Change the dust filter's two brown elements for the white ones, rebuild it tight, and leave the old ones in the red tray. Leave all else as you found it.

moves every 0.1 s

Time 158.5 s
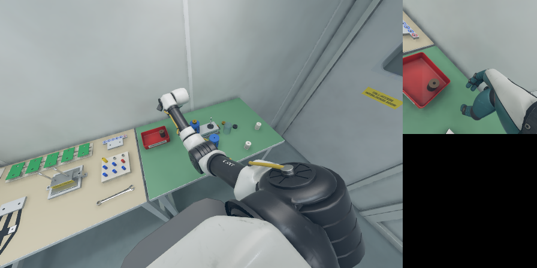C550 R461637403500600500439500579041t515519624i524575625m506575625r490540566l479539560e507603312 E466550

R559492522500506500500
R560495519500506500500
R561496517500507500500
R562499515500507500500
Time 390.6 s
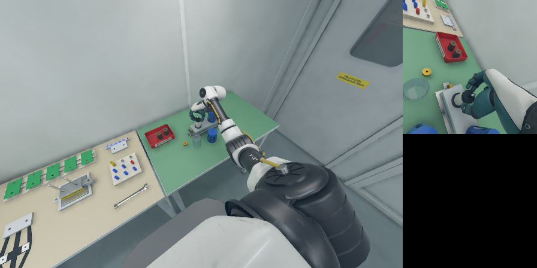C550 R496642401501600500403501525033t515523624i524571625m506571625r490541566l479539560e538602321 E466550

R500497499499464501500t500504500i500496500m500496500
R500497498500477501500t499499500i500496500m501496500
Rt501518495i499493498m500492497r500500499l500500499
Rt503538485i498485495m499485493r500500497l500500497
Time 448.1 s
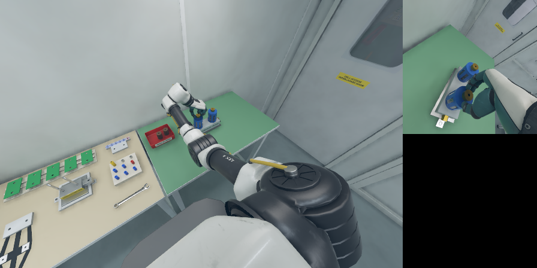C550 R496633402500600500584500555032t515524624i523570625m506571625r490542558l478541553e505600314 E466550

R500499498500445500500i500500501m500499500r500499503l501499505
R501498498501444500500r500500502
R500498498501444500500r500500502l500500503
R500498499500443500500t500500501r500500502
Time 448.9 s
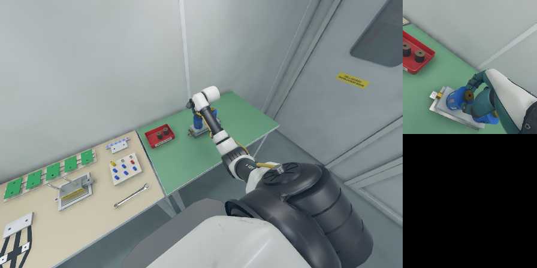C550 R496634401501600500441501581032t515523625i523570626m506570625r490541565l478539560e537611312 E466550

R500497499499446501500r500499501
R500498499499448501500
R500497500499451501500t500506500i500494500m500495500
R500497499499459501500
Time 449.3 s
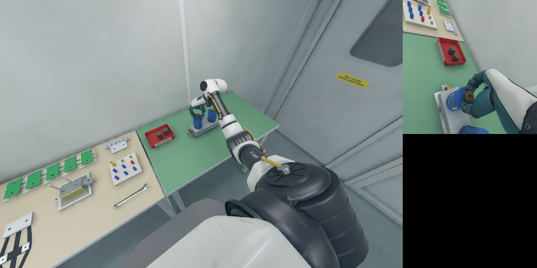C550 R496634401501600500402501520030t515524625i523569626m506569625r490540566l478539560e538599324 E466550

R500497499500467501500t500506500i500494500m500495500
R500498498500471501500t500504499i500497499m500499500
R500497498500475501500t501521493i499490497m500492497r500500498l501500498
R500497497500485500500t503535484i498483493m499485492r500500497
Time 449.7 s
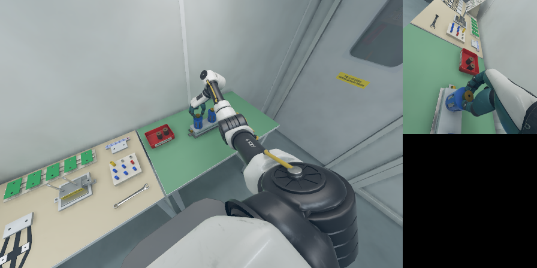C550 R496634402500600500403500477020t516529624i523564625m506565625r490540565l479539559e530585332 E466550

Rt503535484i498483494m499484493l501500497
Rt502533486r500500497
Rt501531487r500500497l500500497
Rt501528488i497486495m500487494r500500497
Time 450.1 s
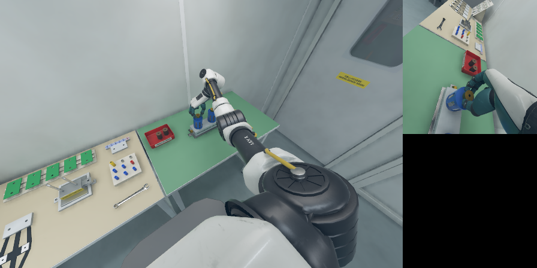C550 R496634401500600500404500472017t517531624i524562625m505564625r490540562l479539556e528584333 E466550

R499497498500508500500t500521492i498491497m501491496r500500497l500500498
R499497498500519500500t499513496i499495498m501495498r500500497l500501498
R499497498500526500500t498512497i499496499l500501498
R499497498500529500500i499496499r500501498l500501498
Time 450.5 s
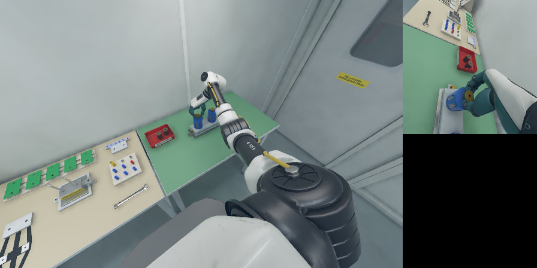C550 R496634401500600500400500494019t515529624i524562625m507565625r491540558l479540553e534592328 E466550

R499497498501534500500t501513496l500501498
R499498499501542500500t502514496i499495499
R499498499500549500500r499501499l500501499
R499498498500552500500t502518495i499493498m499492497
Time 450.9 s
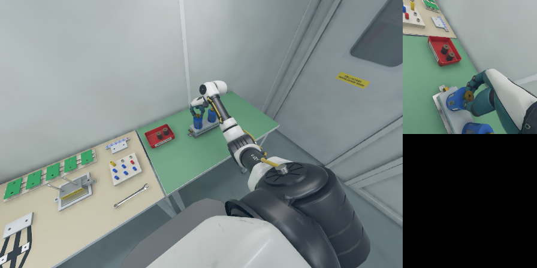C550 R496634401501600500413501550019t515529624i523563625m507565625r490541557l478541551e541605318 E466550

R499498498500554500500t502519494m499491496r499502499
R499498499500556500500i499492497
R499498499500557500500t502517495m500490497
R500498499500558499500i499493498
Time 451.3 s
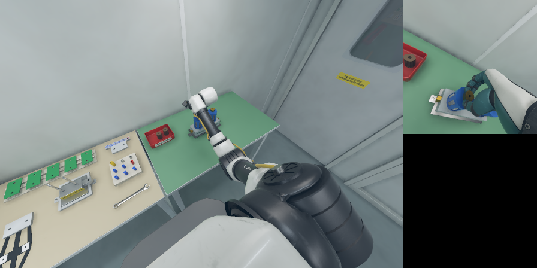C550 R496634401499600499475500597018t515530624i524562625m506565625r490543556l478542551e531613309 E466550

R500498499500557498500i499492498
R500498498500557498500i499493498
R500498498500557499500t502515495m500492497
R500498498499556499500t502513496i498495498m500493497
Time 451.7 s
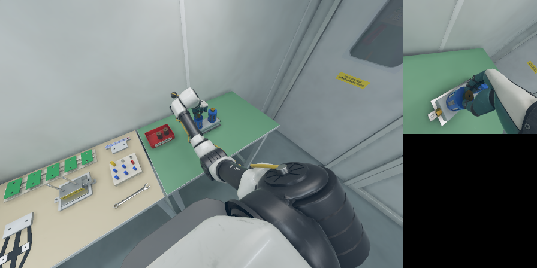C550 R496634402499600501553500585019t515530624i524562625m506565625r490543556l478542551e513609309 E466550

R500498498499554499500t502511497m500494498
R500498498499546499500t502510498i499496499
R500497498499538499500t502514496i499493498m499491497
R500498498499533500500t502516495
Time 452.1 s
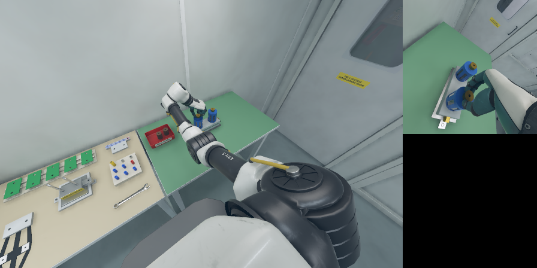C550 R496634402500600500594500534019t516530624i524563625m507565625r490543556l478542551e502594318 E466550

R500498497500523500500t501507498i499497499m500496498
Rt500499500i500501500m501501500
R499497497500491500500t500497500i500503500m501503500
R499497497500476500500t499495500i500505500m500505500
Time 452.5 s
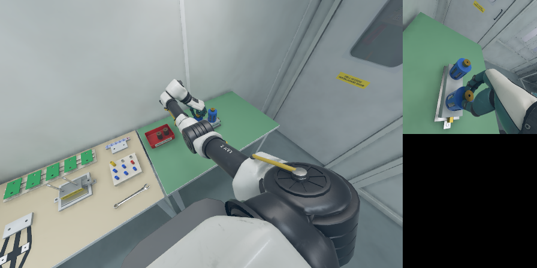C550 R496634402500600500598500519023t516528624i524565625m507567625r490543556l478542551e500588321 E466550

R500498497500468500500t499494500i500505500m500505500r500498502l500499501
R500498498500462500500i500504500m499503500r500498506l501498505
R500499499500453500500t500498500r500500505l500499504
R500499499500446500500m500499500r500500503l501498504
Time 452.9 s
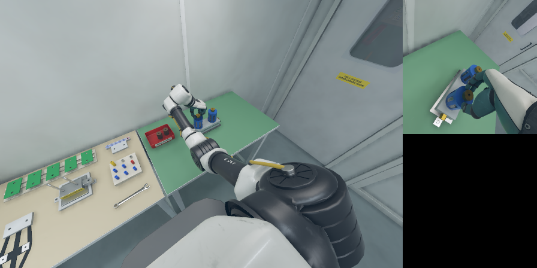C550 R496634402500600499573501568033t515523624i524570625m506571625r490541561l478540555e508604312 E466550

R501498498501444500500m500499500r500500502l501498503
R501498498501443500500r500500502l501499503
R500498498500443500500r500500502
R500498499500443500500r500500502
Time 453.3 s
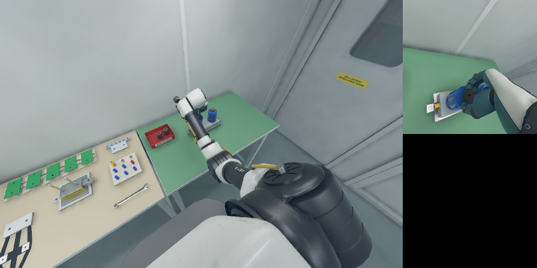C550 R496634402501600500501500600033t515523624i524570625m506570625r490541563l479539558e524613308 E466550

R500498499500443501500r500500502l500500501
R500498498500443501500l500500501
R500498498499444501500r500499501
R500497499499446501500r500499501
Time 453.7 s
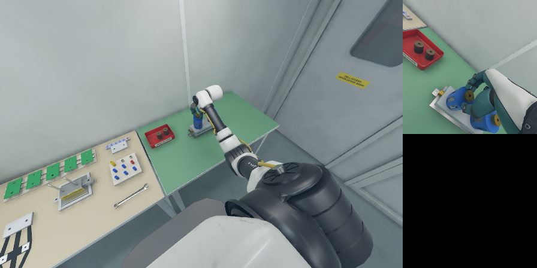C550 R496634401501600500428501570033t515523624i524570625m506570625r490541565l479539559e539609314 E466550

R500497500499447501500
R500497499499450501500t500505500i500495500m500495500
R500497499499458501500
R501497499500467501500t500505500i500495500m500495500
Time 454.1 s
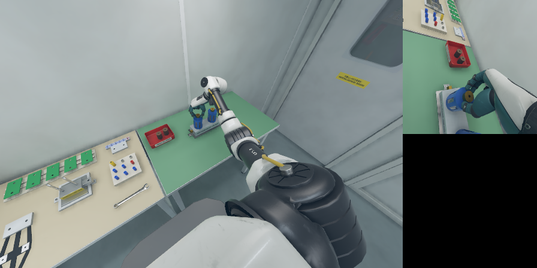C550 R496634401501600500400501507025t515526624i524567625m506567625r490540566l479539559e536596326 E466550

R501498498500471501500i500498500m500499500
R500498498500475500500t501520493i498490497m500491496r500500499l500501499
R499497497500485500500t504537483i497482493m499482491r500500497l501500497
R499497498500498500500t505543477i497478491m499478489l501501497
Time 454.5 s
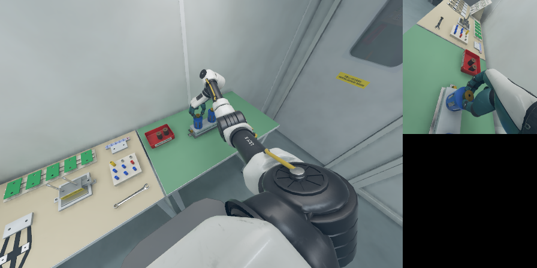C550 R497634401500600500404500474018t516530624i523563625m506564625r490540565l479539558e529584332 E466550

R499497498500514500500t504540479i497480492m499480490r500500497
R499496498500525499500i497480492m499479490r500500497l501500498
R499496497501529500500t503536483i497483494m498481492l500500498
R499497498501533500500t502529488i498487495m498485494r500500497l500500498
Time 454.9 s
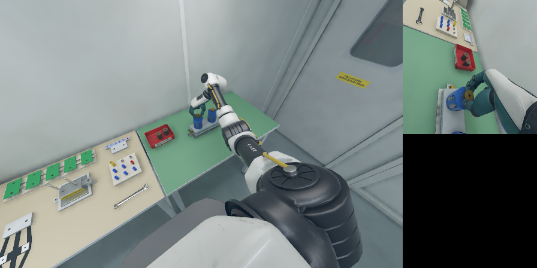C550 R496634401501600500400501501017t515531624i525562625m510565625r490540561l479540555e536594327 E466550

R499497498500542500500t503523491i497491497m496488495l500500498
R498497498500549500500t503515496i498495499m497491497r500501497l500501498
R498497498501552500500t502510497i499497499m499493498l500501498
R498497499501554500500t501507498i499497499m500495498r500501498l500501498
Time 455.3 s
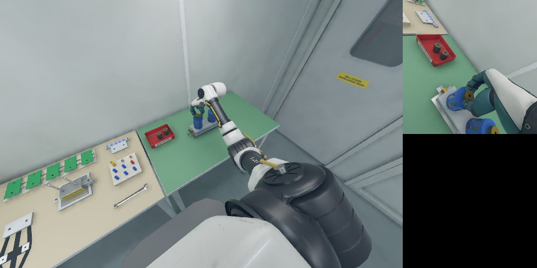C550 R496634401501600500422501563019t515530624i524563625m506565625r490541558l478541552e540607316 E466550

R499498499500555500500i499498499r500501498
R499498498500556500500t502511497i499496499m500493497l500501499
R499498498500557499500t503518494i499492498m499490496r500502500l500501500
R499498499500558499500t504526490i498487496m499485494
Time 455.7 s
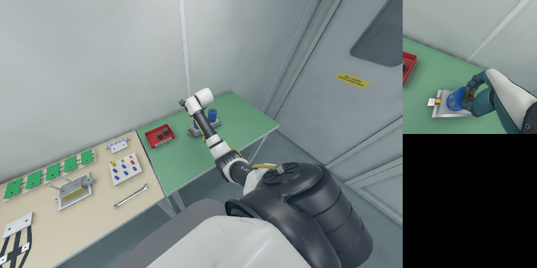C550 R496634401499600500491500600019t515530624i524563625m506565625r490542556l478542551e527614307 E466550

R500498499500557499500t504527489m499484493r499501500
R500497498500557499500t503527490i498487496
R500497498499556499500t502526490m500485494
R500497498499554499500t502524491i498488496m500486494
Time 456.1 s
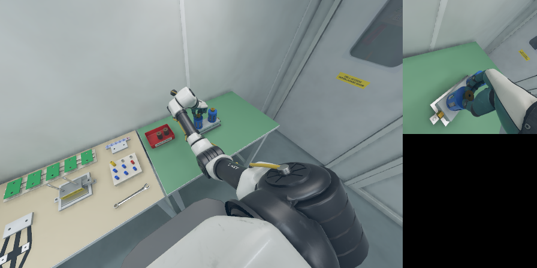C550 R496634402499600501566501575018t516531624i524562625m506564625r490543556l478542551e510606310 E466550

R500497498499547498500t501521493i498490497m499488496r500501499
R500497498499539499500t501517494i499492497m499490496
R500497498499535500500t501515496i499493498m499491497
R500497497500526500500t501508498i499496499m500495498
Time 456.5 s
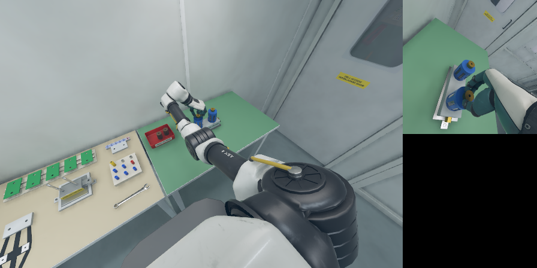C550 R496634402500600500597500524018t516530624i524563625m506565625r490543556l478542551e501590320 E466550

Rt500501500i499500500m501500500r500499500
R499498497500494500500t500498500i500502500m501502500
R499498497499479500500t500496500i500504500m500504500
R500498497500469500500t500494500i500506500m500506500r500499502l500499501
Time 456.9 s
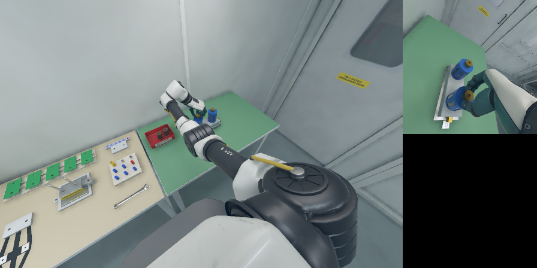C550 R496634402500600500596500527024t516528624i524566626m507567626r490542556l478542551e501591319 E466550

R500498498500463500500t499495500i500506500r500497503l501498505
R501499498500455500500i500503500m500501500r500499506l500499503
R500499499500448500500r500499504l501498503
R500499498500444500500l501498503
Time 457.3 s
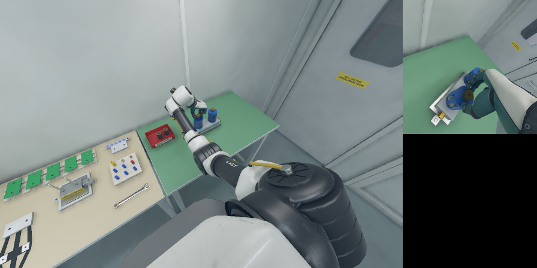C550 R496634402500600499562501579033t515523624i524571626m506571626r490540562l478540555e511607310 E466550

R500497498501443500500r500500502
R501498498501443500500r500500502l500500502
R500498498500443500500t500501500r500500502
R500498499500443501500r500500502l500500501
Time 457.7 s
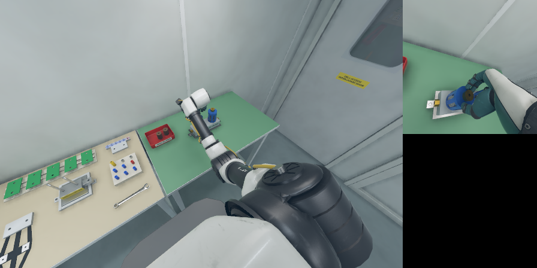C550 R496634401501600500484500599033t515523624i524571626m506570626r490540564l478539558e528613308 E466550

R500498499500444501500r500500502l501500502
R500498499499445501500
R500497499499446501500
R500497499499447501500
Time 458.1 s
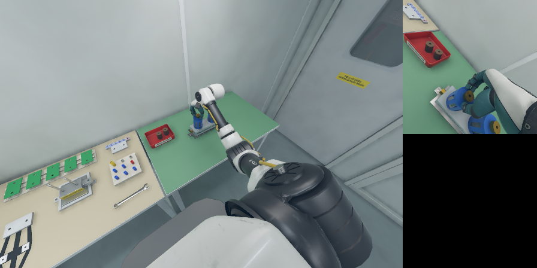C550 R496634401501600500418501558032t515524624i524571626m506570626r490540566l479539560e540607317 E466550

R501497499499449501500t500504500i500494500m500494500
R500497499499457501500t500505500
R500497499500465501500i500494500m500494500
R500498498500470501500t500504500i500496499m500499499
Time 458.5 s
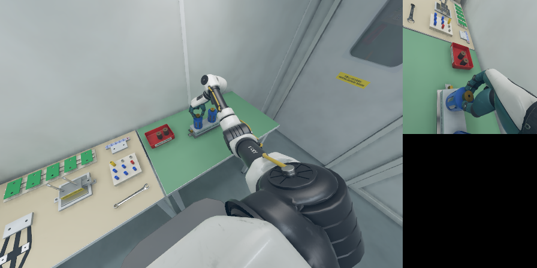C550 R496634401500600500400500498023t515527624i524565626m506565626r490540566l479539560e535593327 E466550

R500498498500473500500t501515496i499492498m500492497r500500499l500501499
R500497498500482500500t503532487i498484494m499484492r500500497l500500498
Rt504539480i497480492m499480490l501500497
Rt502535484i497483494m499483492r500500497l501500497
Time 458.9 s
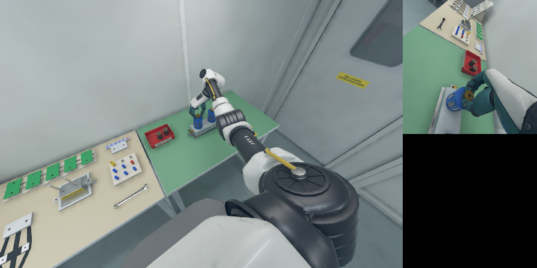C550 R497634401500600500404500472017t517531624i524562625m506564625r490540564l479539558e528583333 E466550

Rt501528489i497486495m499485494r500500497
Rt499519493i498490497m499489496r500500497l500500497
R499497498500505500500t499513496i499493498m500492497r500500497
R499497498500516500500t498510497i499495499m500494498r500501497l500501498
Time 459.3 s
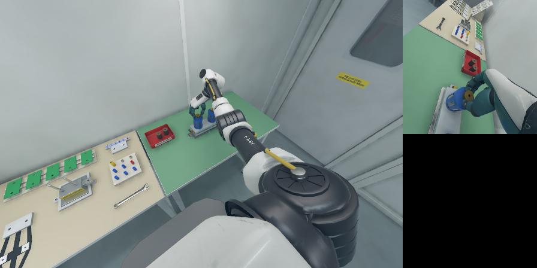C550 R496634401500600500403500474018t516529624i524562625m506564625r490540560l479539554e529584333 E466550

R500497498500525500500t498509498i499496499r500501497l500501498
R500497498501528500500l500501498
R499497498501531500500t500509498i499497499m500495498r500501498l500501498
R499498498500539500500
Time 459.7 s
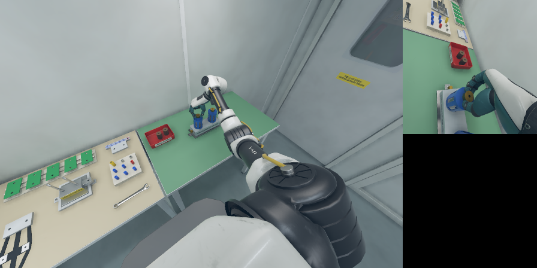C550 R496634401500600500401500513020t514528624i524562625m506564626r490541557l478540552e538598325 E466550

R500498498500547500500r500501499l500501499
R499498498500552500500t501510497m500494498r499501499
R499498498500554500500t502513496i499495498m500492497r499502499
R499498498500555500500t502516495i499493498m499490496
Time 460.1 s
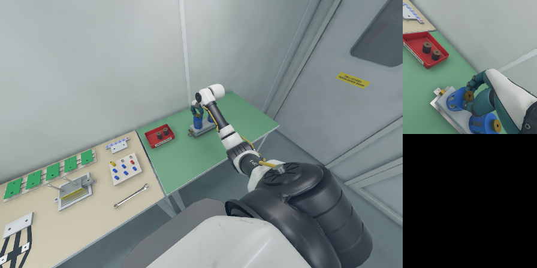C550 R496634401500600500434500575019t514529624i524562625m507565626r490542556l478541551e539610313 E466550

R499498499500557500500t503517495i499492498m499489496
R499498499500557499500t503519494i499491498m499488496
R500498498500557499500i498491497
R500498498500557499500t502518495i498492498m500489496
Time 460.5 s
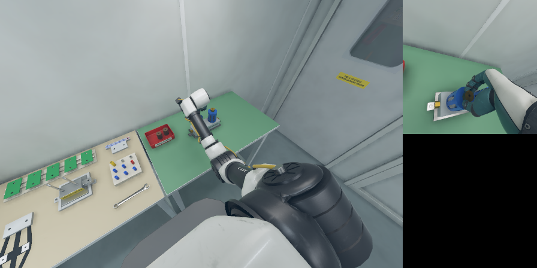C550 R496634402499600500509500600018t515530624i524562625m506564626r490543556l478541551e523613307 E466550

R500498498499557499500t502515495i498493497m500491496
R499498498499556499500t501513496i499494498m500492497
R499498498499555499500t501511497i499495498m499493497
R500497497499548499500t501512497m499492497
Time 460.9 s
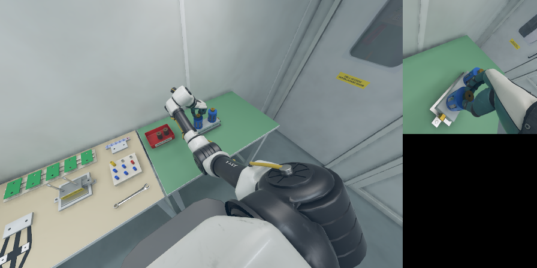C550 R496634402499600501578500563019t515529624i524562625m506565626r490543556l478541551e507603312 E466550

R500497497499540499500t502514496i499494498m500491496
R499498498499535500500t501513496m500491497
R499497497499527500500t500507498i500497499m500495498
R499497497499513500500t500501500i499500500m499499500
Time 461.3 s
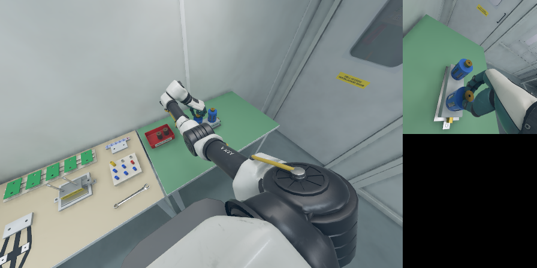C550 R496634402500600500599500517019t515529624i524563625m506565626r490543556l478541551e500587321 E466550

R499497497499497500500t500498500i500502500m499502500
R499498497500480500500t500496500i500504500m500504500
R500498496500469500500t500494500i500506500m500505500r500499502l500499501
R500498497500464500500t500496500i500506500m501504499r500498504l500499503
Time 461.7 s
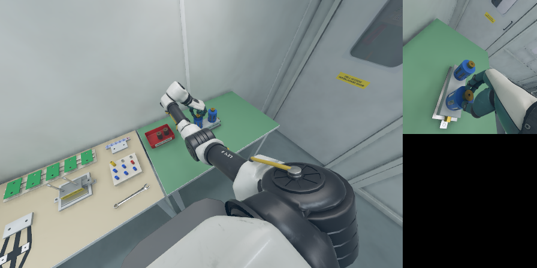C550 R496634402500600500593500538028t515525624i524567625m506569626r490543556l478541551e503595317 E466550

R500498498500456500500r501497505
R500500499500449500500i500501500r500499506l501499505
R501499498500444500500
R501498498500443500500m500499500r500500504
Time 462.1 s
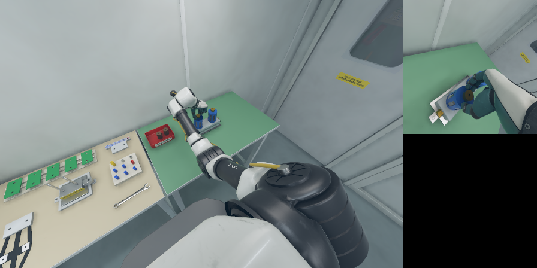C550 R496634402500600499547500589032t515523624i524571625m507571625r490541563l478540556e514610309 E466550

R500498498500443500500l500500502
R500498499500443501500r500500502
R500498499500443501500l500500502
R500498499500442501500r500500501
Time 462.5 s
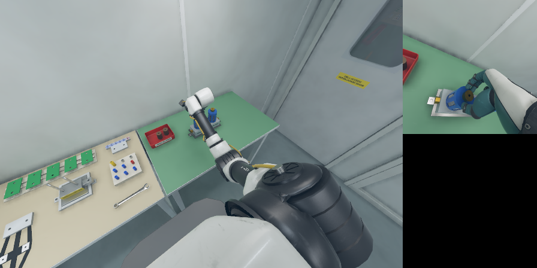C550 R496634402501600500467501594032t515523624i524571625m507570625r490541566l478540558e532613309 E466550

R500498498500444501500
R500498499499446501500
R500498499499448501500
R500497499499448501500t500503500i500496500m500497500
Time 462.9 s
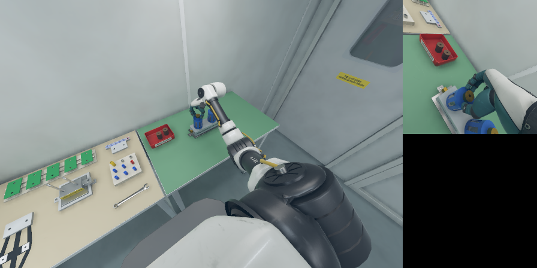C550 R496634401501600500410501543032t515523624i524571625m507570625r490540566l478540559e540604319 E466550

R500497499499455501500t500504500i500495500m500496500
R500497499499464501500t500504500i500495500m500496500
R500497498499470501500t500504500i500495500m500496500
R500497498500473500500t500504500m500496500
